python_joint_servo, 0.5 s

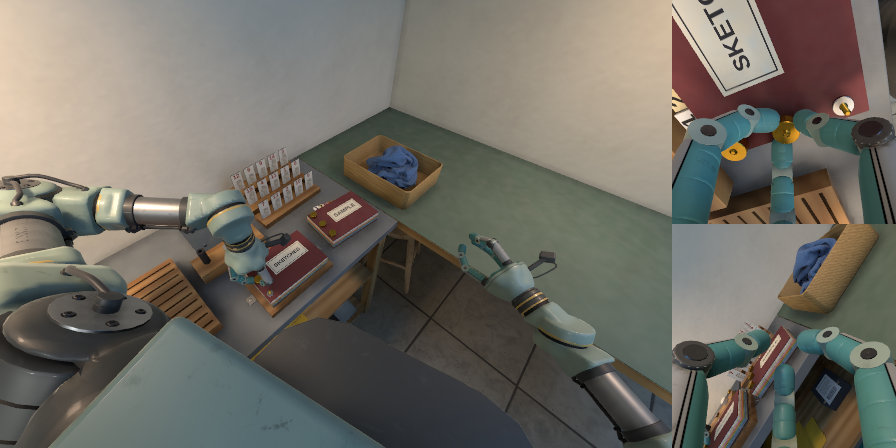R joints 31 38 -52 93 -28 12 -117, 587 -79 141, 64 77 -2, 6 -8 -99, 26, tips 0 -21 146, 18 10 146, -18 11 146. L joints 38 79 -63 133 -142 93 -74, 295 366 66, 1 -1 -100, -18 -98 1, 15, tips 0 17 144, 13 -5 145, -13 -9 145. Torso joints 374. Base. Head 28 48. Camera 95 38 647, 59 31 -75, 46 -89 0
right.servo_j([0.539, 0.670, -0.913, 1.622, -0.490, 0.203, -2.043])
right.gripper.move(0.026)
right.move_thumb(0.000, -0.021, 0.146)
right.move_index(0.018, 0.010, 0.146)
right.move_middle(-0.018, 0.011, 0.146)
left.servo_j([0.659, 1.378, -1.099, 2.325, -2.475, 1.625, -1.285])
left.gripper.move(0.015)
left.move_thumb(0.000, 0.017, 0.144)
left.move_index(0.013, -0.005, 0.145)
left.move_middle(-0.013, -0.009, 0.145)
torso.move(0.374)
base.move(0.000, 0.000, 0.000)
head.move(0.483, 0.844)

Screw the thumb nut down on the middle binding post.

right.servo_j([0.538, 0.671, -0.913, 1.624, -0.489, 0.202, -2.043])
right.move_thumb(0.000, -0.022, 0.146)
left.servo_j([0.669, 1.379, -1.109, 2.327, -2.470, 1.632, -1.368])
left.gripper.move(0.000)
left.move_thumb(0.000, -0.003, 0.133)
left.move_index(-0.009, 0.014, 0.126)
left.move_middle(0.014, 0.003, 0.126)
head.move(0.481, 0.844)
